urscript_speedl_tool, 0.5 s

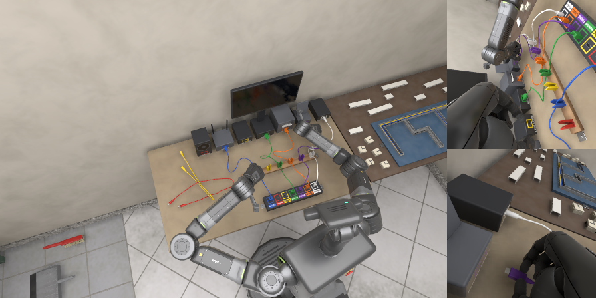R 434 1440 887, -7 96 28, 98 1 20, 2, tips 17 34 106, 18 58 108, 6 45 63, -10 43 56, -22 42 51. L 77 1239 539, -28 85 45, -85 0 -52, 12, tips 15 -28 124, 15 -66 125, 6 -44 74, -10 -40 66, -21 -39 59. Base. Camera 1461, -3 88 48, 100 4 0

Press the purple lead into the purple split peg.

speedl(in_tool([0.021, -0.003, 0.006, -0.01, 0.02, -0.01]), a=5) # right
rq_move(255) # right
set_thumb([0.000, 0.000, 0.000]) # right
set_index([0.000, 0.000, 0.000]) # right
set_middle([0.000, 0.000, 0.000]) # right
set_ring([0.000, 0.000, 0.000]) # right
set_little([0.000, 0.000, 0.000]) # right
speedl(in_tool([0.000, 0.000, 0.000, 0.00, 0.00, 0.00]), a=5) # left
rq_move(224) # left
set_thumb([0.000, 0.000, 0.000]) # left
set_index([0.000, 0.000, 0.000]) # left
set_middle([0.000, 0.000, 0.000]) # left
set_ring([0.000, 0.000, 0.000]) # left
set_little([0.000, 0.000, 0.000]) # left
set_base([0.000, 0.000, 0.000])
